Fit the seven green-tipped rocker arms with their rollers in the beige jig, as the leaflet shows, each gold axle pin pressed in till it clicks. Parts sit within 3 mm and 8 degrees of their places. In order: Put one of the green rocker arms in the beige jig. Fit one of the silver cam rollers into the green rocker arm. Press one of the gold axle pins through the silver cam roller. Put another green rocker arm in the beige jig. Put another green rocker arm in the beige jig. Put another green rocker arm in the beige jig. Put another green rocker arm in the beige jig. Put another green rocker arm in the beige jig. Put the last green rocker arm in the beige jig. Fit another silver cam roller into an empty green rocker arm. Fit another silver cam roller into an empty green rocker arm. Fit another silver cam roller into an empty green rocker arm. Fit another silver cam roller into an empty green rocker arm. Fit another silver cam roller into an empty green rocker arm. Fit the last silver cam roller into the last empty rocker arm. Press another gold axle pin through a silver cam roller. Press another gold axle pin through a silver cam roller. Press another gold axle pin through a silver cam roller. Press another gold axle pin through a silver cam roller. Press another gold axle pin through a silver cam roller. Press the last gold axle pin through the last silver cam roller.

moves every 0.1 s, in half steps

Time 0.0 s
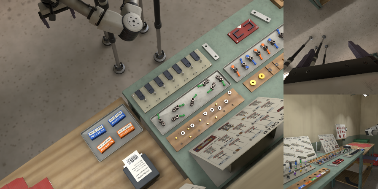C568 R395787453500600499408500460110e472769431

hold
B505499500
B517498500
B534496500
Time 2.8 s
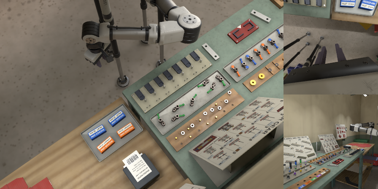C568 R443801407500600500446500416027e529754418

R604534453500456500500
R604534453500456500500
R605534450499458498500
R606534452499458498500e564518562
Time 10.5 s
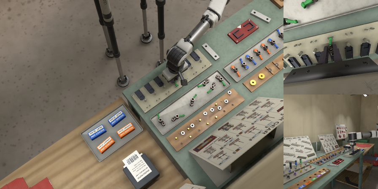C568 R520841404500600500420500440016e571779478

R500500500500500500511
hold
hold
hold
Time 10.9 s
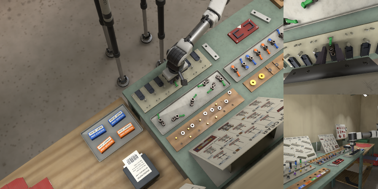C568 R520841404500600500420500440027e571779478

hold
R501492497
R503478497
R515470482500496500500
R534470460500492500500e497478480
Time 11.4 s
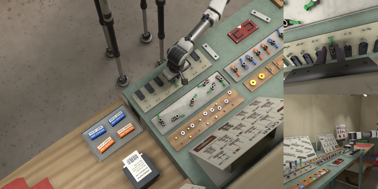C568 R521837403500600500420500440027e571777477

R553478435500486500497e494482468
R562488421500478500507e491490459
R567498417500472500500e490500455
R570500414500468500500e487494449
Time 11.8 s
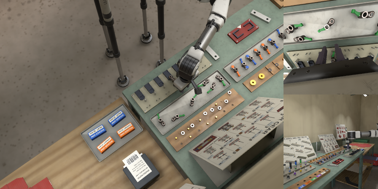C568 R533834389500600501429500429024e569775470

R570502414499466498500
R571498411499466498500
R568502419497468499500
R561510428497470499500e478504446
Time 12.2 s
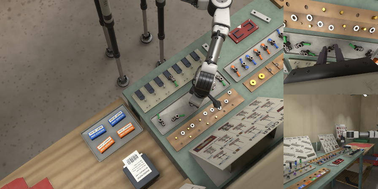C568 R545834373499600501445501416024e566775459

R545516445499474498500e480502458
R529518464499482498500
R515520484499490498500
R506514493
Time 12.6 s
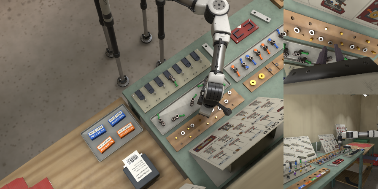C568 R554837364500600501459501409024e562776452

R499510498
hold
R500502500
hold
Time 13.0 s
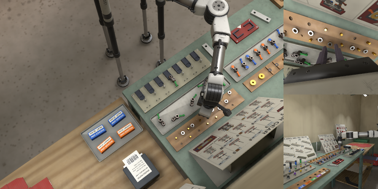C568 R553839363500600500459500409024e562777452

hold
hold
R501510502500490500500
R503518501500482500500
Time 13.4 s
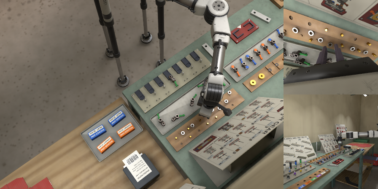C568 R554840364500600500463500407024e562777452

R503524501500484500500
R502520499
R500516500500498500500
R500510500
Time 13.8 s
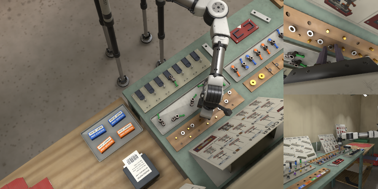C568 R554844363500600500468500405024e562780452

hold
hold
R500500500500500500489
hold
hold
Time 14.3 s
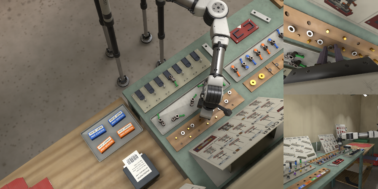C568 R554844363500600500468500405022e562780452

hold
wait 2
R499482503
R496466506e505478509
R479452525500504500500e514472525
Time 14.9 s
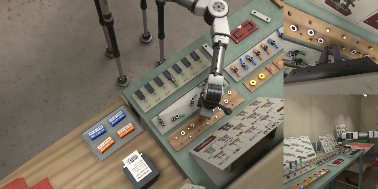C568 R554841364500600500468500405016e563778453

R459454550500510500500e520472537
R440468574500518500500
R428486587501526502500
R424496593501530502500e521498563
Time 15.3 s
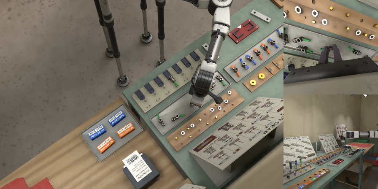C568 R543834376500600500458500409016e567775463

R422500595501530502500
R422500595502530499500
R421502596503530501500
R422500593501532502500e507500542
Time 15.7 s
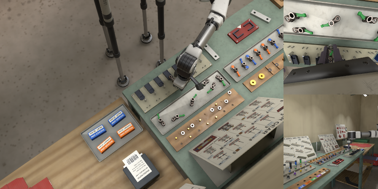C568 R528834395501600500440500420016e570776474

R422500593501532502500e509496541
R425506590501532502500e506498534
R433518583503530501500
R456524555503524501500
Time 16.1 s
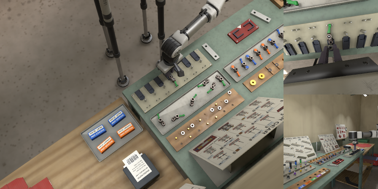C568 R515835411500600500426500433016e572775481

R476532528500516500500
R492526507500508500500
R498516501
R500508500
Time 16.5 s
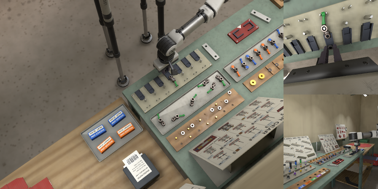C568 R510840416500600500420500441016e571778481

R500504500
hold
hold
R504502494
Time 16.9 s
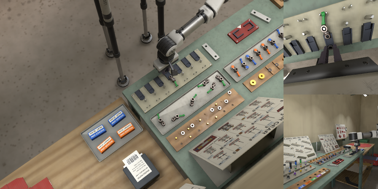C568 R510841416500600500420500441016e571779481

R508502488
R514502480
R519500476500500500497
R520500473
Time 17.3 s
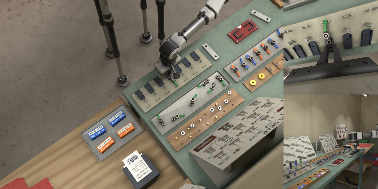C568 R513841412500600500420500441016e571779480

R520500473
R514500480
R508500488
hold
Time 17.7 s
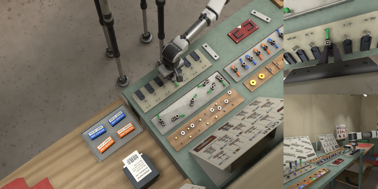C568 R516841409500600500420500441016e571779479

hold
R500500500
hold
hold
R500500500500500500508
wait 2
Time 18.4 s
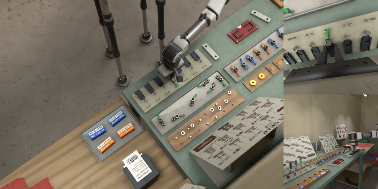C568 R516841408500600500420500441024e571779479

hold
R502492499
R504476499
R522466485e503474503
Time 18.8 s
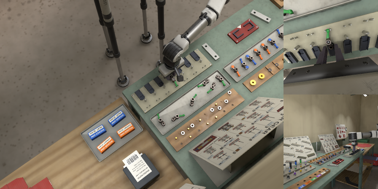C568 R516839408500600500420500441024e571778479

R551466466
R578478447500500500492
R592490438
R599498433
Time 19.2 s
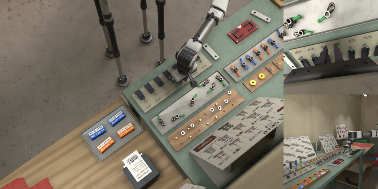C568 R532834398500600500420500441016e571775479

R601500432e496496478
R601500432e494490468
R600500431e493490464
R601502432
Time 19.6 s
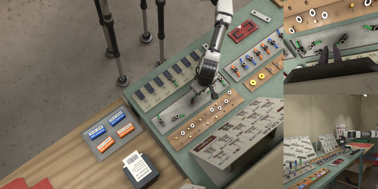C568 R552834384500600501420500441016e570774473

R597502434
R580510446
R556514460
R532514477
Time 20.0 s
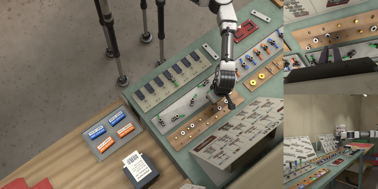C568 R566836375500600501419500441016e568775465

R514512491
R504510499
hold
R499504498
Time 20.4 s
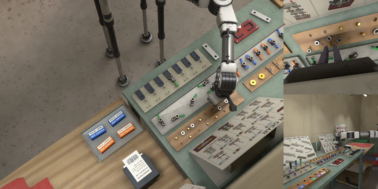C568 R568838374500600500419500441016e567776464

hold
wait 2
R498508501e500498500
R498516501
R498522501
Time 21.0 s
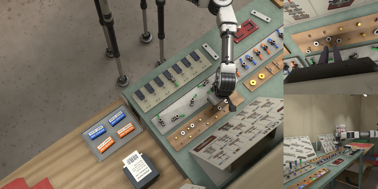C568 R567839374500600500419500441016e567776464

R500520500
R500514500
R500508500
hold
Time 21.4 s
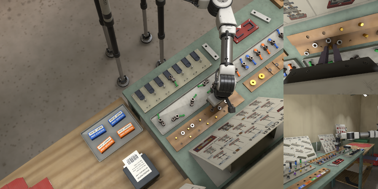C568 R567842374500600500419500441016e567778463

hold
R500500500500500500484
hold
hold
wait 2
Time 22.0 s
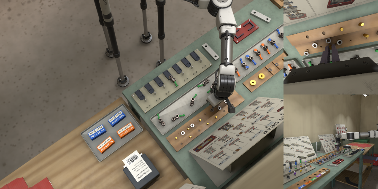C568 R567843374500600500419500441008e567778463

hold
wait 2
R500484500
R496470501
R480454514e507472512
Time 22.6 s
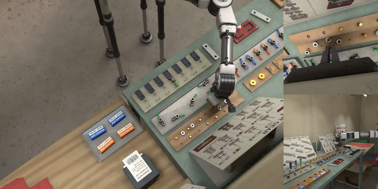C568 R567840374500600500420500441007e567777464

R458454531
R434466546
R418482556
R408496562e509498541
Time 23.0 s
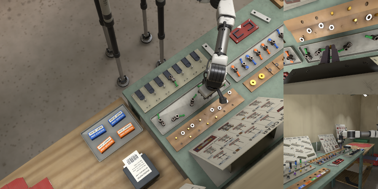C568 R558833381501600500420500441007e570774471

R406500563e510498537
R406500563e505498530
R407504565e505506526
R408498562e503502520
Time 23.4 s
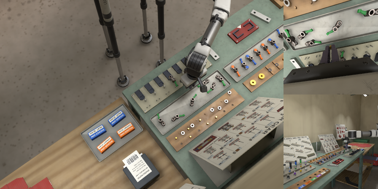C568 R537832394501600499420500441007e571773477

R409504564e504504516
R416498555
R427504551
R449504534
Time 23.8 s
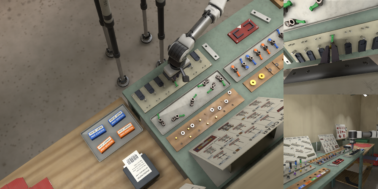C568 R520833406501600500419500441007e571774479

R470510522
R486510507
R494510502
hold
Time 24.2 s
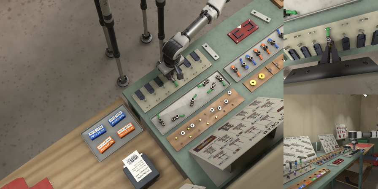C568 R516835409500600500419500441007e571775479

R500504500
hold
R500502500
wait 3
R500502500
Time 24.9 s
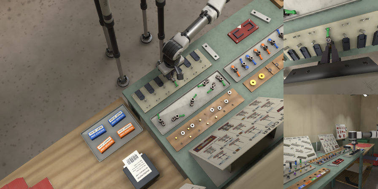C568 R516836409500600500419500441007e571775479

R500506500
R500512500
R500514500
R500514500
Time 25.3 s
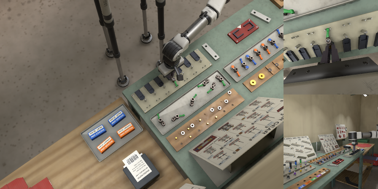C568 R516838409500600500419500441007e571776479

R500510500
R500506500
hold
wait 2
R500500500500500500514
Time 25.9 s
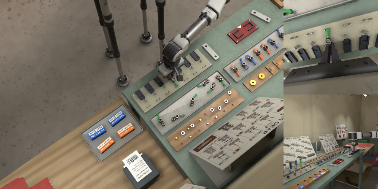C568 R516839409500600500420500441007e571777479

R500500500500500500507
hold
hold
R500496500
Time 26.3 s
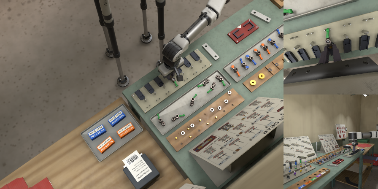C568 R516839409500600500420500441014e571777479

R500492500
R501490502500500500486
hold
R500498500
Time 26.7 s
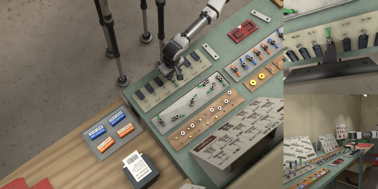C568 R516838409500600500419500441000e571777479

hold
R500502500
R500506500
R500512500
R500516500
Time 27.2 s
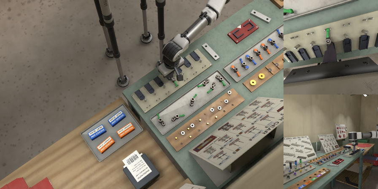C568 R516839409500600500420500441000e571777479

R500514500
hold
hold
R504494499503500501527
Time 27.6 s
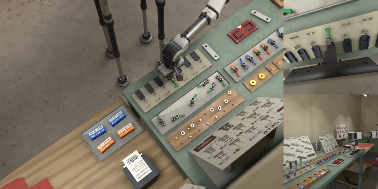C568 R516839409500600500419500441000e571778479

R513480495503504501500
R546472485500518500500
R581476476498536501500e505480530
R606486469500558500500e504482528
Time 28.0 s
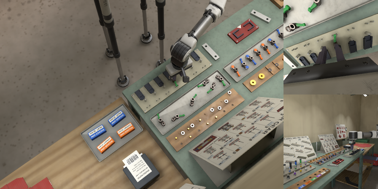C568 R527835405500600500411500455027e572775482

R613496466500578500500e504486522
R615500465500588500500e501496515
R615500465498590501500e500500506
R611500465498592501500e500500500
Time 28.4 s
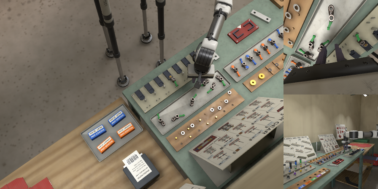C568 R550834399499600500401499512027e572774485

R601504468497588499500e499502492
R578504475497572499500e499500492
R552506485499550498500e500498494
R524508491499528498500
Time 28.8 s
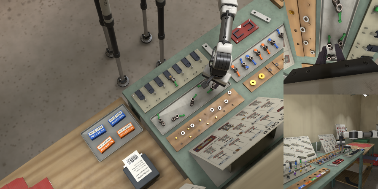C568 R564836395500600500416499554027e572774484

R509508496
R501506497
R500506500
hold
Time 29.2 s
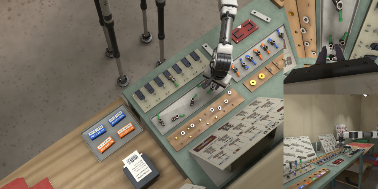C568 R565837394500600500417500556027e572774483

hold
hold
R500510500
R500520500
R500528500
